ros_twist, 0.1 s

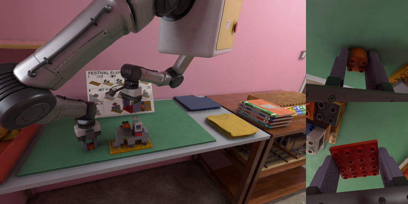R 277 61 164, 0 0 -100, 99 -10 0, 63. L 344 267 32, -1 0 -100, -34 -94 0, 30. Base. Camera -194 586 486, 51 -77 -38, -83 -56 4

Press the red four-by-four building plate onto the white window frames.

right_twist: {linear: {x: -0.145, y: 0.101, z: 0.029}, angular: {x: -0.04, y: 0.03, z: -1.02}}
right_gripper: {position: 0.053}
left_twist: {linear: {x: 0.000, y: 0.000, z: 0.000}, angular: {x: 0.00, y: 0.00, z: 0.00}}
left_gripper: {position: 0.000}
cmd_vel: {linear: {x: 0.000, y: 0.000}, angular: {z: 0.00}}
